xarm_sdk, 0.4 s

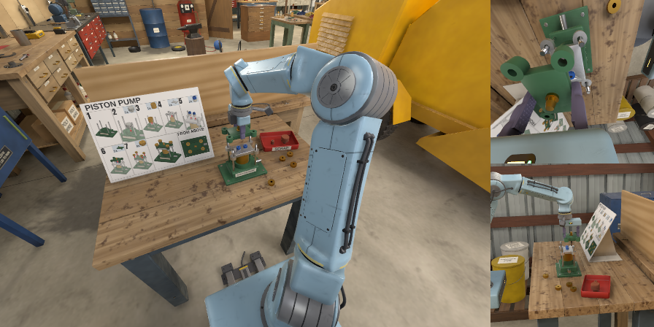R 537 -48 184, 0 -1 -100, -100 0 0, 55. Base. Camera 17 153 573, 67 -28 -69, -38 -92 0
arm.set_servo_cartesian([537.2, -48.2, 184.4, -179.8, -0.4, -89.8])
arm.set_gripper_position(646)
base.move(0.0, 0.0, 0.0)

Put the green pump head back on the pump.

arm.set_servo_cartesian([515.4, -49.0, 165.8, -179.6, -0.4, -89.8])
arm.set_gripper_position(496)
base.move(0.2, 0.0, 0.0)
